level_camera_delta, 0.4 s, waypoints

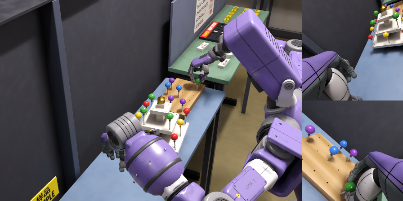R 231 891 1518, 0 100 0, -96 0 27, 19, tips 15 29 124, 24 63 125, 7 63 125, -10 40 61. L -84 764 824, 0 100 0, 40 0 -91, 42, tips 15 -18 124, 24 -75 126, 6 -75 126, -10 -41 66. Camera 980, 1 55 83, 100 -2 0

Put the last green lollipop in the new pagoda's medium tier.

R495430486500510500485t501508498i500496499m500497499r500501497 L500500500500500500501t500500500i500500500m500500500r500500500
